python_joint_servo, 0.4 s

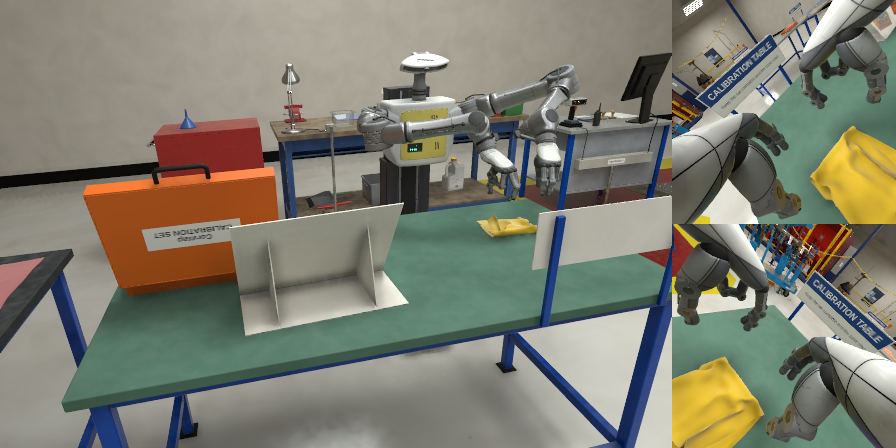R joints 86 34 -64 79 -116 72 -135, 700 38 152, 0 0 -100, 95 32 0, 65, tips 12 10 134, 26 91 136, 7 92 135, -11 43 72. L joints 104 66 -108 113 67 -42 65, 698 188 155, 0 0 -100, -95 31 0, 66, tips 12 -10 134, 26 -92 135, 7 -92 135, -11 -43 72. Torso joints 633. Base. Camera 1946 -760 630, -91 17 -38, 20 98 -5
right.servo_j([1.509, 0.597, -1.115, 1.380, -2.021, 1.255, -2.354])
right.gripper.move(0.065)
right.move_thumb(0.012, 0.010, 0.134)
right.move_index(0.026, 0.091, 0.136)
right.move_middle(0.007, 0.092, 0.135)
right.move_ring(-0.011, 0.043, 0.072)
left.servo_j([1.811, 1.147, -1.879, 1.968, 1.167, -0.726, 1.136])
left.gripper.move(0.066)
left.move_thumb(0.012, -0.010, 0.134)
left.move_index(0.026, -0.092, 0.135)
left.move_middle(0.007, -0.092, 0.135)
left.move_ring(-0.011, -0.043, 0.072)
torso.move(0.633)
base.move(0.000, 0.000, 0.000)

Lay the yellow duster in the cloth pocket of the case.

right.servo_j([1.457, 0.574, -1.138, 1.361, -2.041, 1.176, -2.412])
right.move_index(0.026, 0.092, 0.136)
left.servo_j([1.730, 1.094, -1.873, 1.939, 1.090, -0.666, 1.123])
left.gripper.move(0.065)
